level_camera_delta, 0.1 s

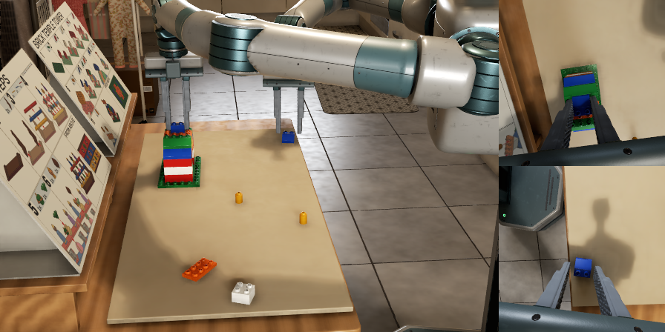R 92 663 1720, 1 100 0, -99 1 12, 43. L -178 578 1544, 0 100 -1, 100 0 4, 30. Base. Camera 711, -1 41 91, 100 2 0

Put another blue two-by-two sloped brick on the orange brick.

R499517500500499500500 L500510501500500500485 B500500500
